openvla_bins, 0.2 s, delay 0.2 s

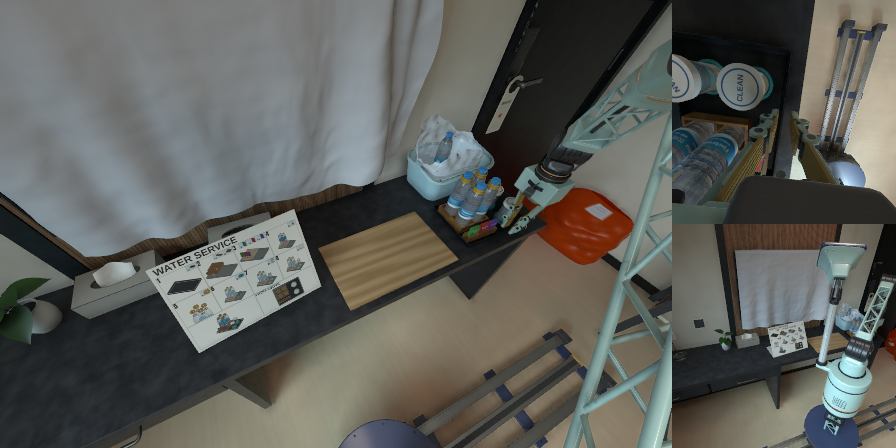R 663 4 995, 0 65 76, 39 70 -60, 24. Base. Camera 820, 0 -65 -76

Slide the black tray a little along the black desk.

128 136 137 128 129 129 34 128 128 128
